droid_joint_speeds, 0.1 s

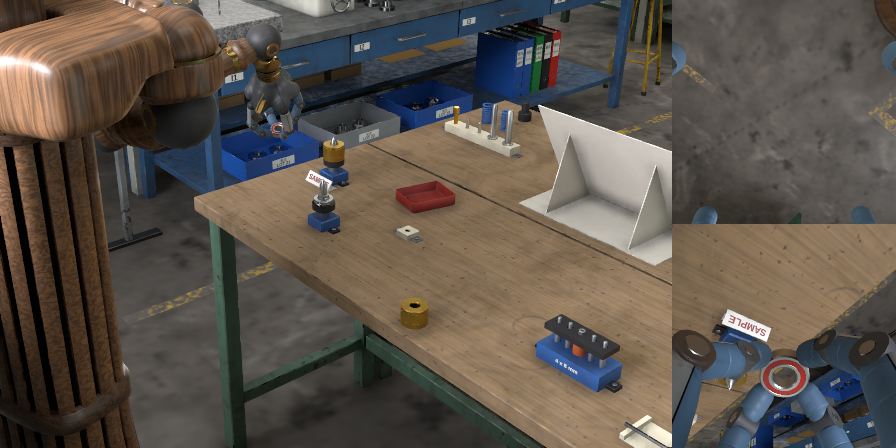R joints -73 67 75 102 -51 -91 -84, 736 83 217, 38 19 -91, 37 87 33, 36, tips 0 -28 178, 28 -1 178, 1 28 178, -27 0 178. L joints -12 88 82 126 -85 -102 -46, 445 578 291, 15 -1 -99, -39 -92 -5, 195, tips 0 110 179, 110 0 179, 0 -110 179, -110 0 179. Torso joints 399. Base. Camera -986 -1338 1094, 72 52 -46, 58 -81 0

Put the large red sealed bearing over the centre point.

[0.09, 0.01, -0.06, 0.41, -0.10, -0.24, -0.39, 0.89, 0.000, 0.000, 0.000, 0.000, 0.000, 0.000, 0.000, 0.000, 0.000, 0.000, 0.000, 0.000, 0.00, 0.01, -0.02, -0.01, -0.02, -0.01, 0.00, 0.00, 0.000, 0.000, 0.000, 0.000, 0.000, 0.000, 0.000, 0.000, 0.000, 0.000, 0.000, 0.000, -0.011, 0.000, 0.000, 0.00]
